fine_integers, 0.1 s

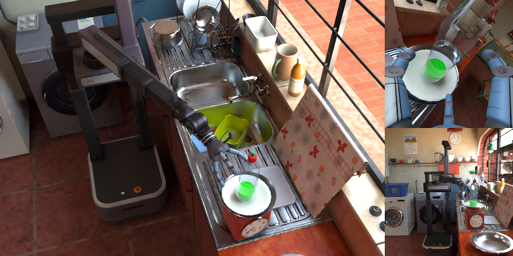R 936 424 319, 83 39 -40, 45 -89 6, 141, tips 0 -78 146, 68 39 147, -68 39 147. Camera 1847 50 1612, -67 16 -73, 26 96 -3
93639,42405,31879,-23937,-6088,-15866,14051,0,-7808,14643,6761,3918,14686,-6796,3938,14662

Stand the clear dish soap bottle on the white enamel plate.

88374,39920,31870,-23934,-6085,-15871,14085,0,-7810,14638,6747,3922,14694,-6782,3943,14670
